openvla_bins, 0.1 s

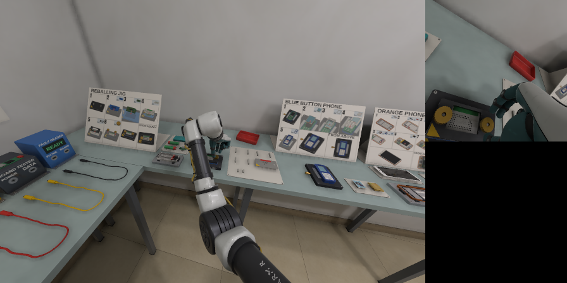R 17 53 668, -6 84 53, 46 -45 76, 31, tips 15 24 124, 24 70 125, 6 70 126, -10 40 65, -21 39 59. Base. Camera 461, 5 -84 -53

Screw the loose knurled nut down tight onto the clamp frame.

128 128 128 128 128 128 84 128 128 128 128 128 128 128 128 128 128 128 128 128 128 128 128 128 128
